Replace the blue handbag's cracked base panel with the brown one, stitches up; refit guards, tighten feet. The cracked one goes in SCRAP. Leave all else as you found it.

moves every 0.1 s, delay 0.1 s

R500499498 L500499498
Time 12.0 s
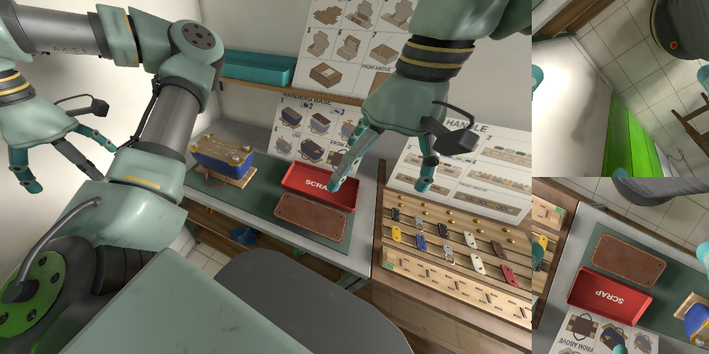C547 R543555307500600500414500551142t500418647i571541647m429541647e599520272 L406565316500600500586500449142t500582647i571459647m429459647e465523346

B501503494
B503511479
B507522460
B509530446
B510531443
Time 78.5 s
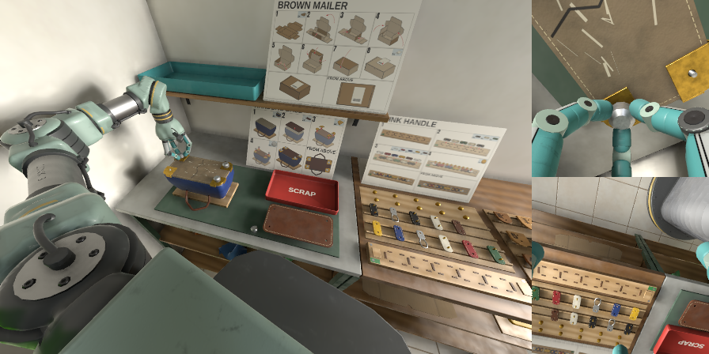C547 R611575251500600500414500551142t500418647i571541647m429541647e635540190 L412614391500600500472500404018t500518646i514492646m484493646e387555325

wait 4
L502486497500506500500
L507476493500515500500
L521473481500534500500
L535480467500551500500i487510492m517509491
L548489455500565500500
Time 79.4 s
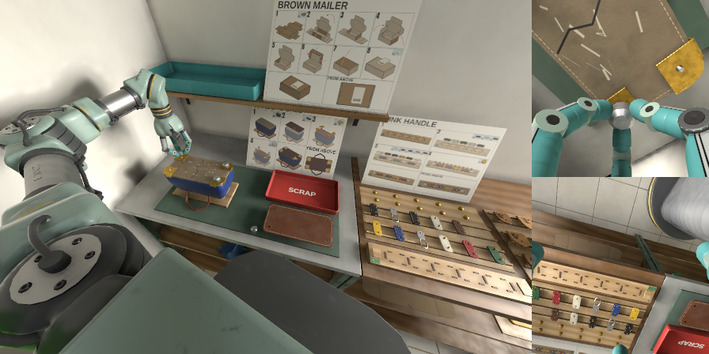C547 R611575251500600500414500551142t500418647i571541647m429541647e635540190 L415608388501600500453500412018t500518646i514492646m484493646e386554324

L554494448500572500500
L557497446500575500500
Re500501502 L557498446500576500500e502496502
L558499446499576500500
L558498446499576499500
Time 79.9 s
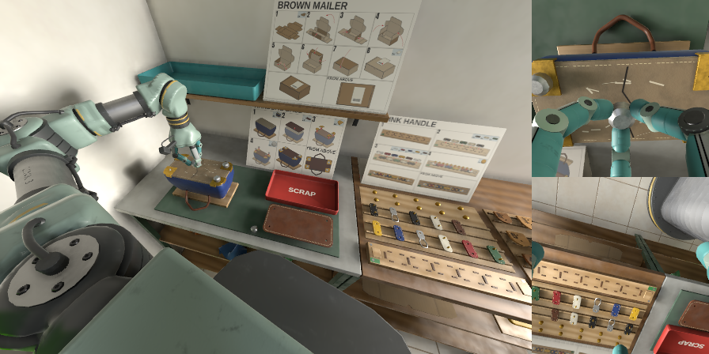C547 R611575251500600500414500551142t500418647i571541647m429541647e635540190 L436606369499600500401499489018t500518646i514492646m485492646e384554322

L558499445499576500500t500487494m515511491
L557499446499576499500t500488495i488508494m514510493
L557499446499576500500t500487494i486509492m515510491
L557500446499576499500m516510491
L556505447500576500500e543495535
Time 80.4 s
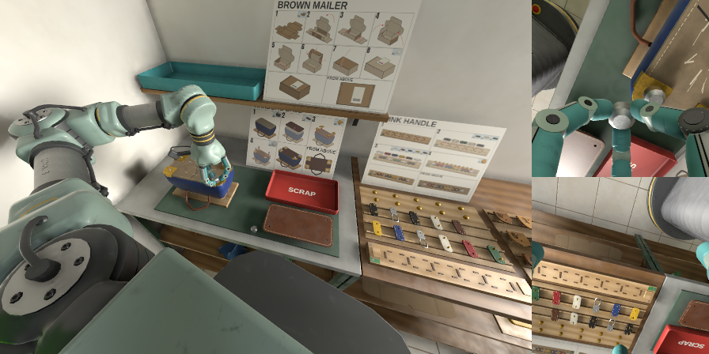C547 R611575251500600500414500551142t500418647i571541647m429541647e635540190 L461606346499600500449500586018t500518646i514492646m485492647e393552331

L552513450500576499500e547498534
L541531460499576500500e542504529
L529550471499575500500
L515566484499572500500
L506573492499565499500
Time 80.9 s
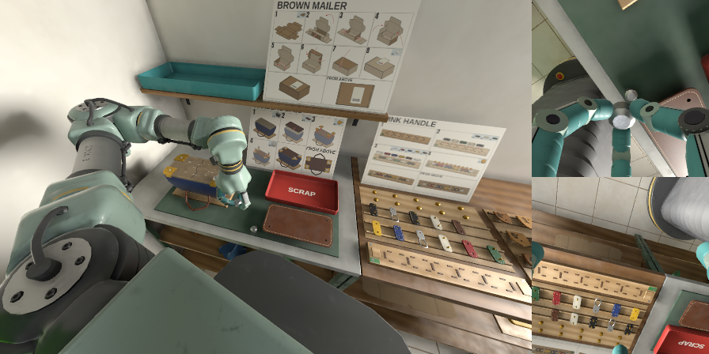C547 R611575251500600500414500551142t500418647i571541647m429541647e634540190 L476617331499600500539500592018t500518646i514492646m485492647e406553341

L500573497500546499500
L499569498500526499500
L499556499
L499542499
L499524499
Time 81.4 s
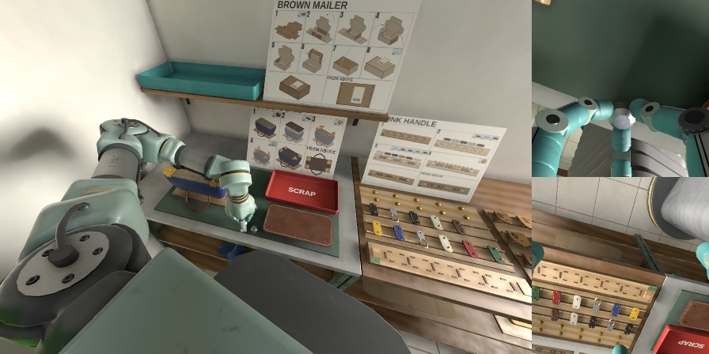C547 R611575251500600500414500551142t500418647i571541647m429541647e635540190 L478644330499600500579501562018t500518646i514492646m485492647e411565342

hold
hold
hold
Lt500490496i490507495m511508494
Lt500497498i496502498m504503498
Lt500501500i501500500m499500500
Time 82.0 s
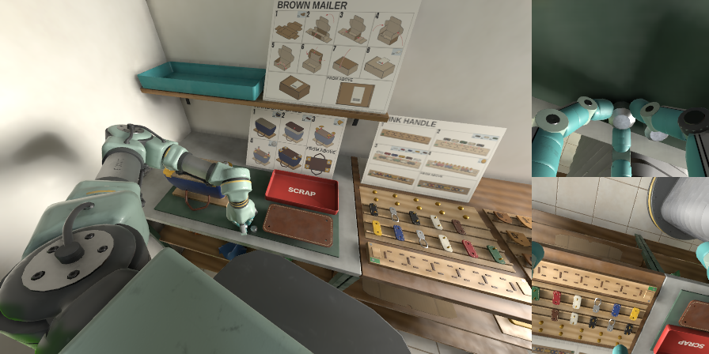C547 R611575251500600500414500551142t500418647i571541647m429541647e635540190 L477648330500600500579500562019t500518646i515492646m485492646e411568342

Lt500502500i502499500m498499500
Lt500503500i502498500m497498500
Lt500503500i503497500m496498500
Lt500503500m496498500
Li502499500
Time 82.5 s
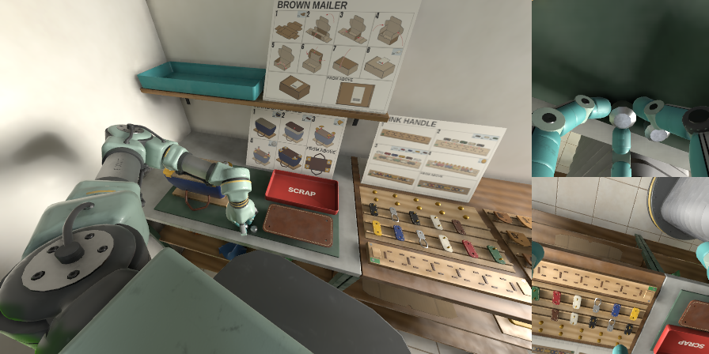C547 R611575251500600500414500551142t500418647i571541647m429541647e635540190 L477648330500600500578500562026t500523646i518490646m482491646e411568342

hold
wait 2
L500497499
L500494500t500502500i503498500m497498500
L500482500
L499469500500501500500t500501500m498498500e498483501
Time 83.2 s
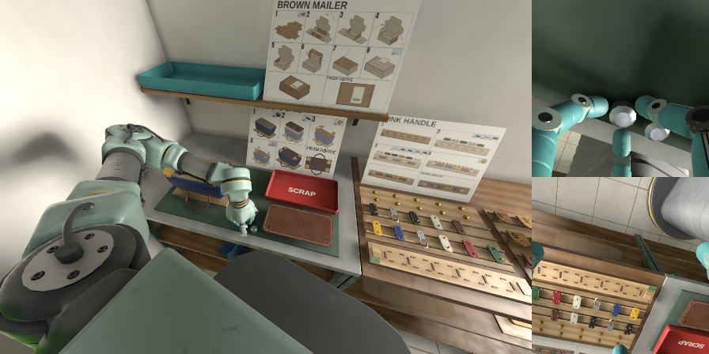C547 R611575251500600500414500551142t500418647i571541647m429541647e635540190 L477648330500600500578500562032t500525646i520489646m479489646e411568342

L499451499500503500500e495473501
L499438499500509500500i501499500e495465501
Re500500503 L500433499500528500500e496459500
L499434499500549500500
L496438502500565500500
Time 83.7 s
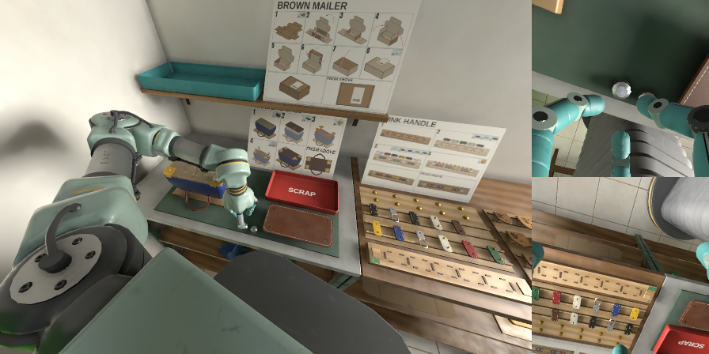C547 R611575251500600500414500551142t500418647i571541647m429541647e635541190 L478628330500600500587500549036t500526646i522487646m477488646e409555342

L493443507500571500500
L486454515500570500500e484467487
L480465523500567500500e478474483
L475477530500564500500
L471486535500563500500
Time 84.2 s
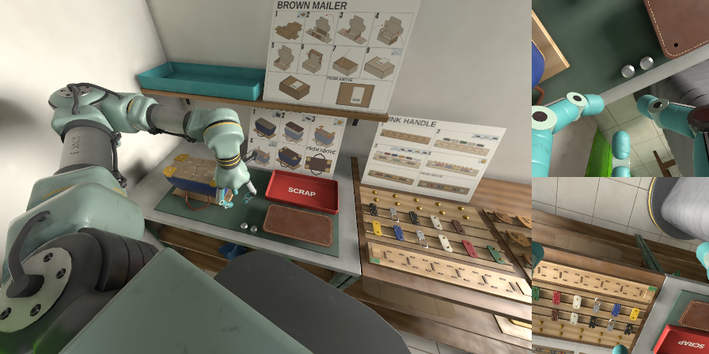C547 R611575251500600500414500551142t500418647i571541647m429541647e635541190 L474610334500600501595500469036t500526646i523487646m477487646e404544339

L469493537500563500500
L468498538500564501500
L468500538500565501500
L468500538501564501500
L469499537500562500500
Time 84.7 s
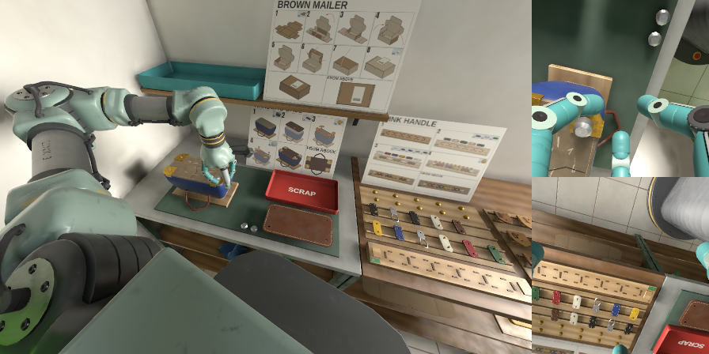C547 R611575251500600500414500551142t500418647i571541647m429541647e635540190 L463606349500600500539500408036t500526646i523487646m477487646e395542332

L475499529500549500500
L484499517500531500500
L493499507
L498499501501505500500
hold
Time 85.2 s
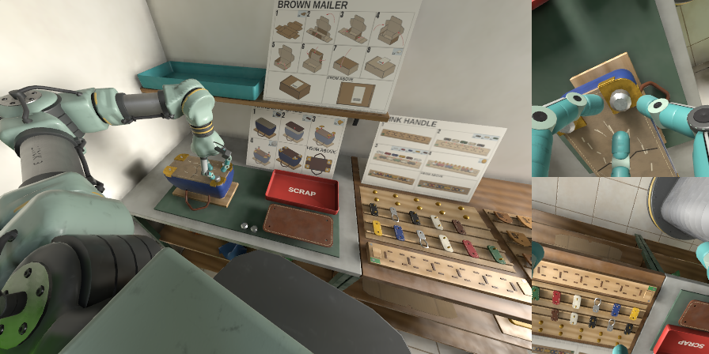C547 R611574251500600500414500551142t500418647i571541647m429541647e635540190 L455606359501600499480499402036t500526646i523487646m477487646e391544328

L500499499
L500500499
L499508499t500496499i495503498m505502498
L499517499t500497500i497502500m503501500
L499522499t500496501i497502501m503501501
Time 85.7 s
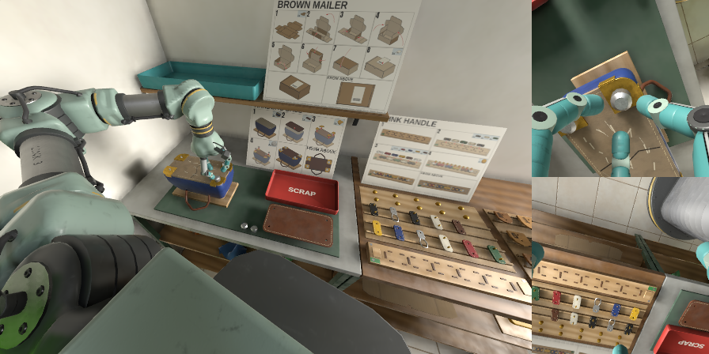C547 R611575251500600500414500551142t500418647i571541647m429541647e635540190 L454607360500600500479500402034t500525646i522488646m478488646e391544329

L499521499t500497501i498501501m502501501e503502503
L499514499t500496500i496502500m503502500
Lt500495500i496502500m504503500
Lt500495500i496502500m504502500
Lt500501500i501500500m504502500
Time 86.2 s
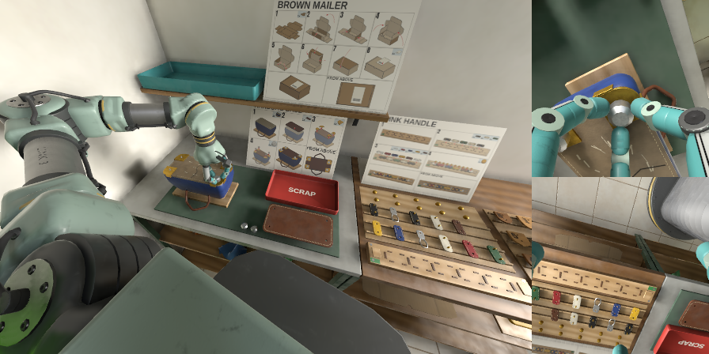C547 R611575251500600500414500551142t500418647i571541647m429541647e635540190 L454615359500600500479500402023t500519647i517490646m483490646e391545329

Lt500496498i495503498m505503498
Lt500491495i489507494m511506494
L500500499500485500500t500490496i488507494m511506494
L500499499500460500500
L500499499500437500500t500491496
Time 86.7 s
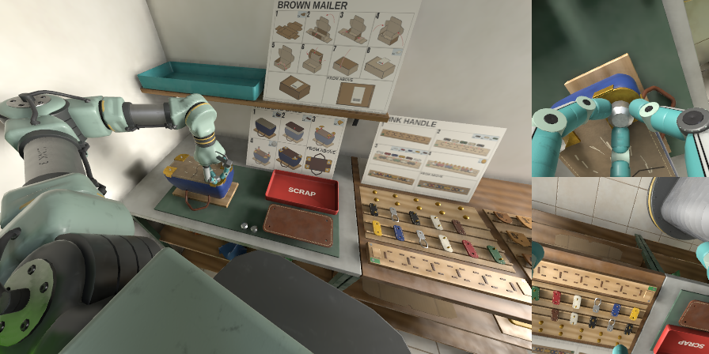C547 R611575251500600500414500551142t500418647i571541647m429541647e635540190 L454615359500600500485500401020t500518646i516492646m485491646e391545329

L500499499500424500500t500490496i488506494m511507494
L500499499500419500500m511508494
L500499499500418500500t500489495i486507493m512509493
L500499499500417500500t500488494i484508491m514510491e501502501
L500499499500417500500
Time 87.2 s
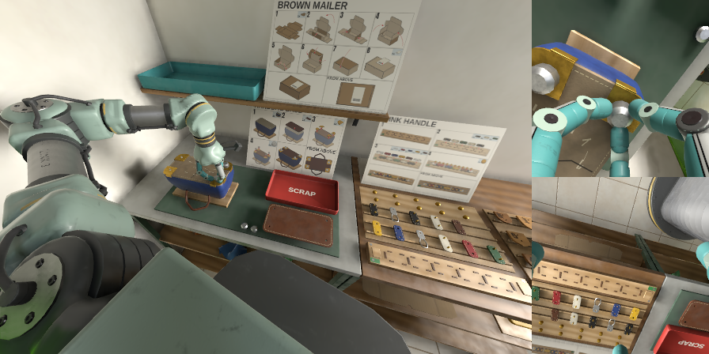C547 R611575251500600500414500551142t500418647i571541647m429541647e635541190 L454615359500600500576500435019t500517646i516492646m485490646e391547329

L500499499500417500500
L500499499500417500500
L500498499500417500500
L500498499500416501500
L500498499500416501500e501502502
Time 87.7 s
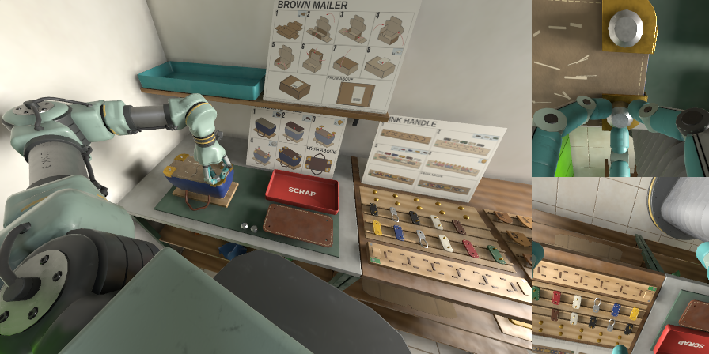C547 R611575251500600500414500551142t500418647i571541647m429541647e635540190 L454614359500600500586500551019t500517646i516492646m485491646e391549329

L500499499500416500500
L500499499500417500500
L500499499500417500500i484507492m513511492
L500498499500417500500e503502502
L500499499500417500500
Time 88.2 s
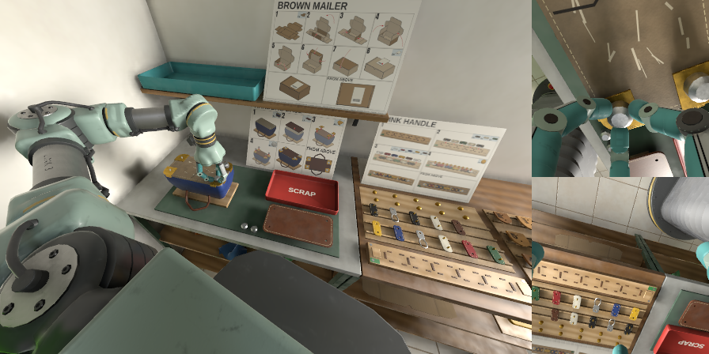C547 R611575251500600500414500551142t500418647i571541647m429541647e635541190 L454615360500600500503500600019t500517646i516492646m485491646e391551329

L500499499500417500500
L500499499500417500500
L500499499500417500500
L500499499500417500500
L500498499500417500500e503501501
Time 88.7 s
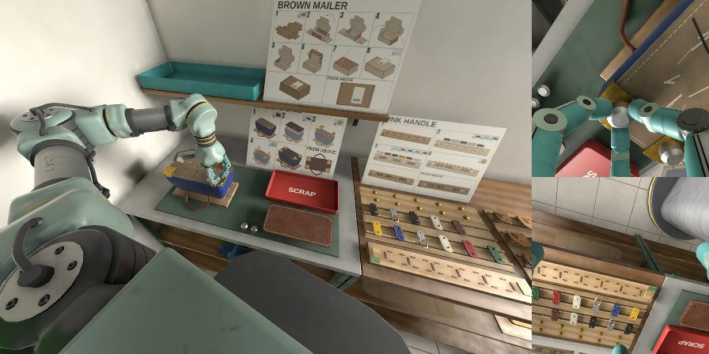C547 R611575251500600500414500551142t500418647i571541647m429541647e635541190 L454615359500600500411500546019t500517646i515492646m485491646e391552329

L500499499500417500500i484506492m512510492
L500498499500448500500t500494498i492503497m506505497
L500498499500496500500t500501500i501500500m500499500
L500498499500542500500t500502500i502499500m499499500
L500498499500569500500t500502500i502499500m498499500
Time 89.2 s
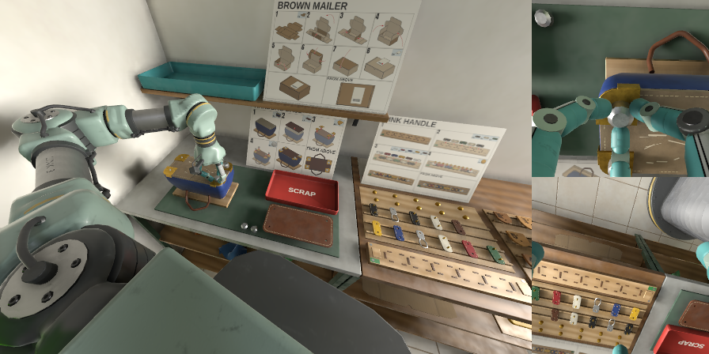C547 R611575251500600500414500551142t500418647i571541647m429541647e635541190 L454615359500600500403500478022t500519647i516491646m483491646e391553329

L500498499500580500500t500503500i503499500m497498500
L500498499500583500500t500504500i504498500m496498500e503494501
L500499499500583500500m497498500
L500499499500583500500i502498500
L500499499500583500500t500501500m499499500
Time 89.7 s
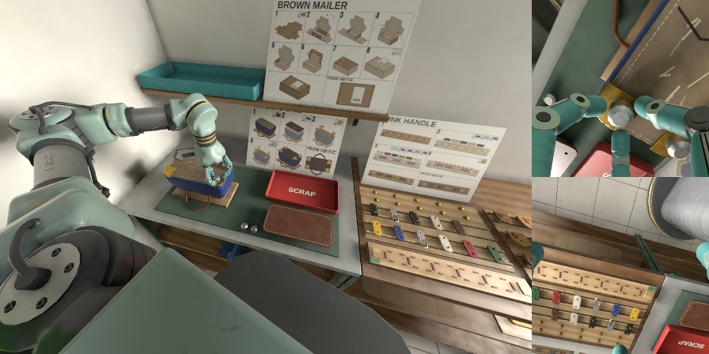C547 R611575251500600500414500551142t500418647i571541647m429541647e635540190 L454614360500600500442500581032t500524647i521488646m479488646e391551329

L499499499500583500500t500501500
L499499499500583500500
L499499499500583500500e502495501
L500498499500583500500
L500498499500583499500
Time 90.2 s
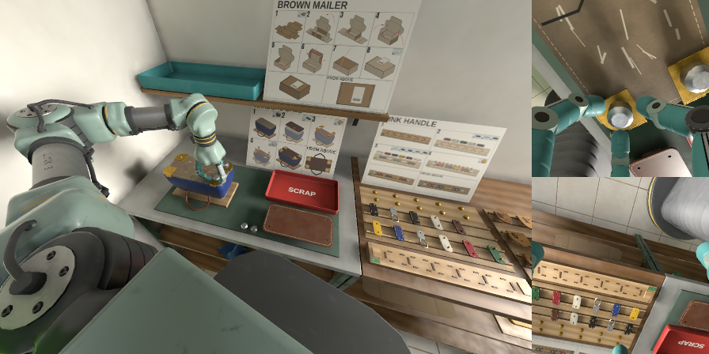C547 R611575251500600500414500551142t500418647i571541647m429541647e635540190 L454614359499600500538500593033t500525647i521488646m479488646e391550329

L500498499500583499500
L499499499500583500500
L499499499500583500500e502494501
L500499499500583500500
L500499499500583500500
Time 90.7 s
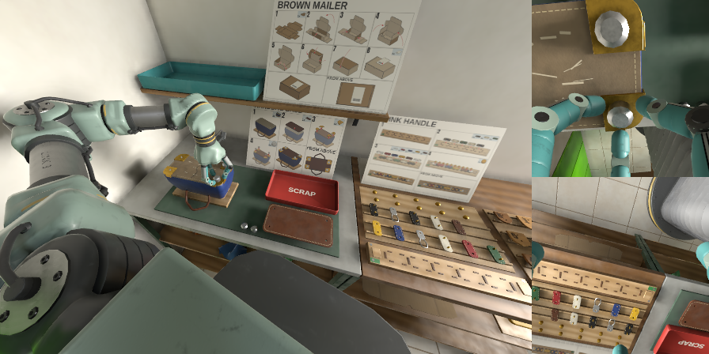C547 R611575251500600500414500551142t500418647i571541647m429541647e635540190 L454614359500600500600500506033t500525647i521488646m479488646e391549329

L500498499500583500500
L499498499500583500500
L499499499500583500500t500499500
L499499499500583500500t500495500i496502500m503502500e502494501
L500500499500583500500
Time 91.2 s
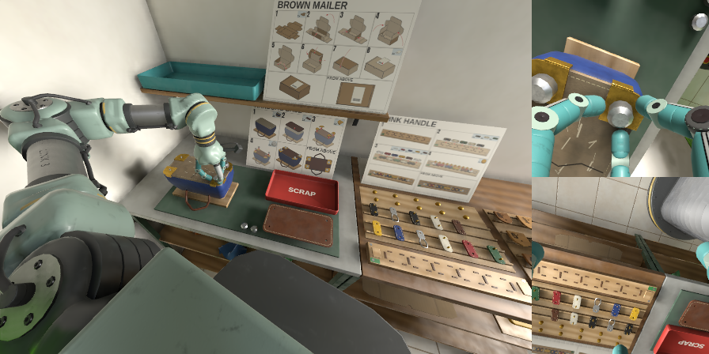C547 R611575251500600500414500551142t500418647i571541647m429541647e635540190 L454614359500600500549500413033t500524647i521488646m479488646e391547329

L500499499500568500500t500495500m504502500
L500499499500543500500t500495500i496502500m504502500
L500499499500520500500t500495500i496502500m504502500
Lt500500499i496502500m499500500
Lt500498499i500501500m501500500
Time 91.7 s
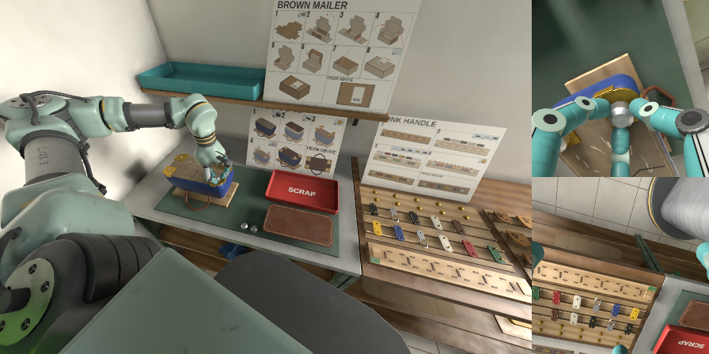C547 R611575251500600500414500551142t500418647i571541647m429541647e635540190 L454614359500600500480500402022t500518647i516490647m483490647e391545329

Lt500493497i494504497m508504497
L499499499500494500500t500488496i489507494m514507494
L499499499500473500500t500490496i491505495m511506495
L499499499500449500500t500490495i490506494m511507494
L499499500500429500500
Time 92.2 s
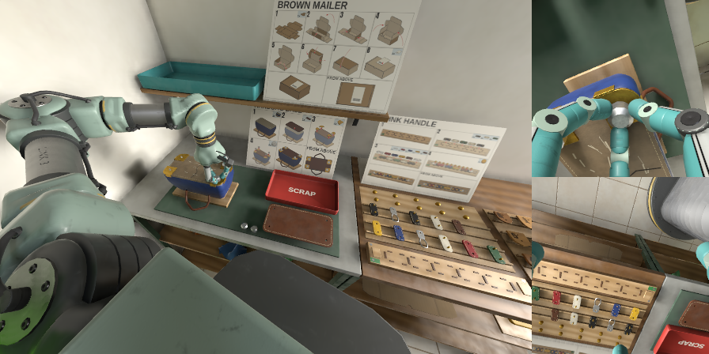C547 R611575251500600500414500551142t500418647i571541647m429541647e635540190 L454615359500600500492500400019t500517647i515491646m484490646e391546329

L499499500500420500500t500490496e501501501
L500498499500418500500t500490496i488506494m511509494
L500498499501417500500t500488495i487506493m512509493
L500498499501417500500t500487494i485507492m514510492
L499499499501417500500t500486494i485508492m515511492
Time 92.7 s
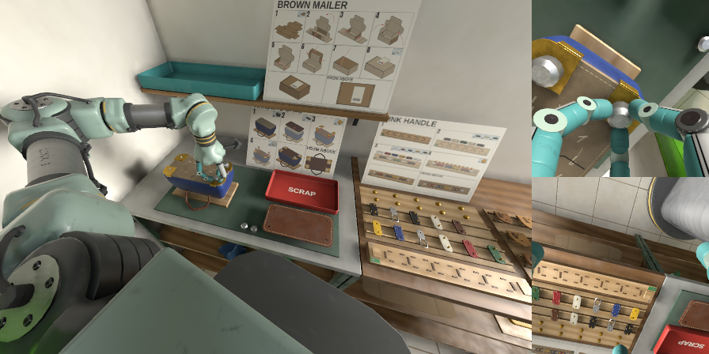C547 R611575251500600500414500551142t500418647i571541647m429541647e635540190 L454614360500600500583500444019t500517647i515491646m484490646e391546329

L499499499500417500500t500487494
L500499499500417500500
L500499499500417500500e500503501
L500498499501417500500
L500498499501417500500
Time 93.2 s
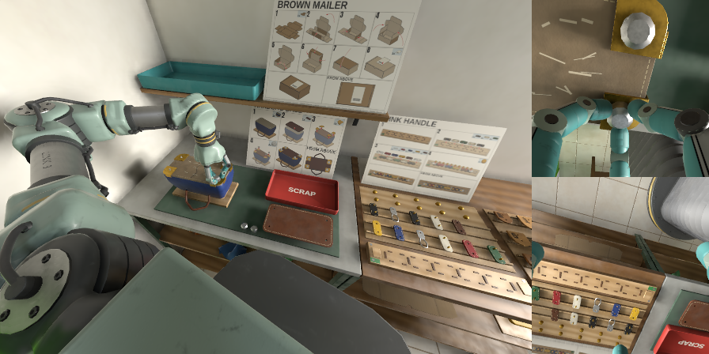C547 R611575251500600500414500551142t500418647i571541647m429541647e635540190 L454614360500600500586500551019t500517647i515491646m485490646e391549329

L500499498500417500500i484508491m514512491
L500499499500417500500e503501502
L500499499500417500500
L500498499500416500500
L500499499500416500500
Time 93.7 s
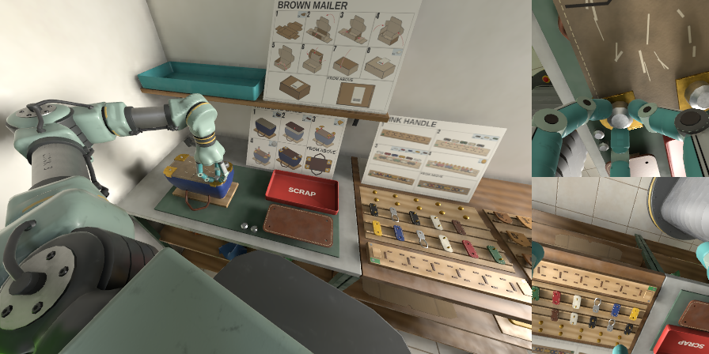C547 R611575251500600500414500551142t500418647i571541647m429541647e635540190 L454615360500600500492500600019t500517647i515491646m485491646e391550329

L500499499500417500500
L501499499500417500500
L501499499500417501500
L501499499500417500500e502502501
L500499499500417500500
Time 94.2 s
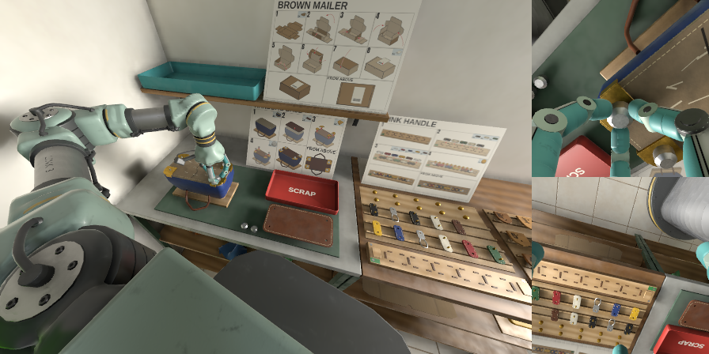C547 R611575251500600500414500551142t500418647i571541647m429541647e635540190 L454615359500600500406500535019t500517647i515492646m485491646e391552329

L500498499500428500500t500490496i488505495m510508495
L500498499500471500500t500497499i497501499m503502499
L500498499500520500500t500501500i501500500m499500500
L500498500500559500500t500502500i502499500m498499500
L500498500500576500500t500503499i503499499m498498499
